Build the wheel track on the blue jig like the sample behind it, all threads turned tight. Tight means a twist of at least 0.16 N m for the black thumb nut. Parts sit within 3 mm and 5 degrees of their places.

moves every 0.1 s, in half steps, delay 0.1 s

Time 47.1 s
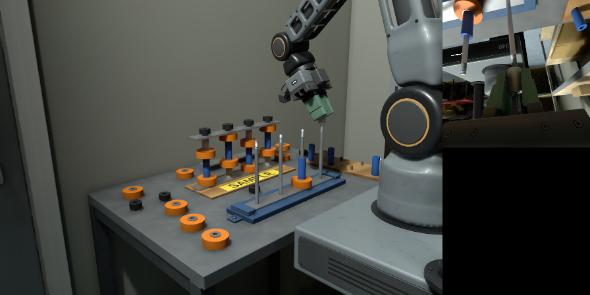C515 R560538464535584459576500565016e575454419

R500516500
R500528500
R500536500
R500526500
R500510500
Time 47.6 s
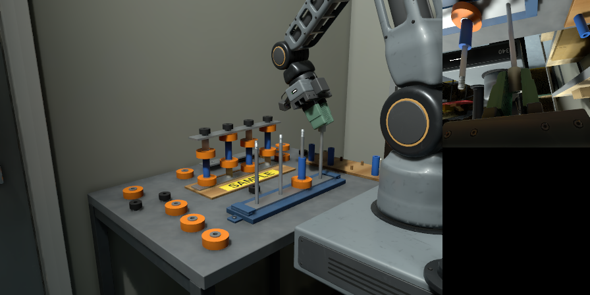C515 R560544464536584459576500565016e574455422

hold
hold
R500512500
R500528500
R500552500
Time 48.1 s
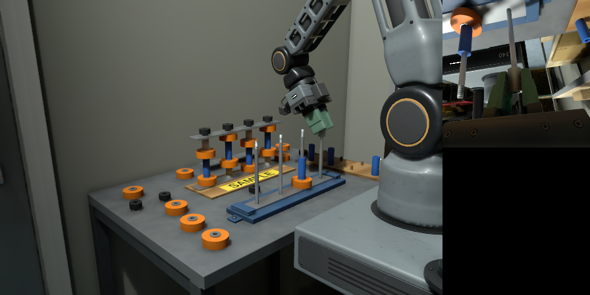C515 R560547464535584459576500565016e574455423

R500570500
R500580500
R500582500
R500570500
R500554500
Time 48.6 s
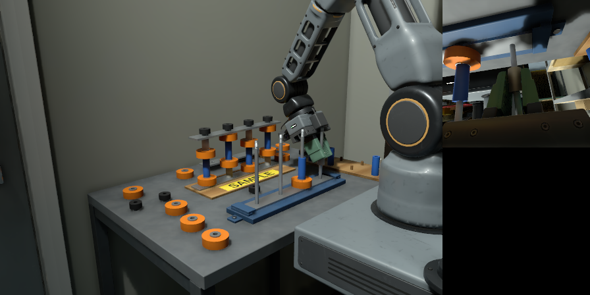C515 R560566464536584459576500565016e569461433

R500536500
R500522500500500500511
R500510500
hold
hold
